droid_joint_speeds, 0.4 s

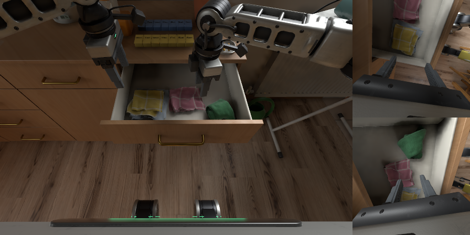R joints 78 23 -87 84 -100 87 -41, 480 -79 803, -1 1 -100, -98 -20 1, 46. L joints 80 39 -79 96 85 -91 -33, 469 152 871, 1 -9 -100, -100 -1 -1, 76. Torso joints 338. Base. Head 0 57. Camera 110 0 1197, 54 0 -84, 0 -100 0

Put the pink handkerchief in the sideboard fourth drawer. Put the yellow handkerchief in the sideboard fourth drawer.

[-0.04, -0.14, -0.06, -0.16, 0.02, -0.06, -0.71, 0.61, 0.00, 0.00, 0.00, 0.00, 0.00, 0.00, 0.00, 0.31, 0.000, 0.000, 0.000, 0.000, 0.00, 0.00]
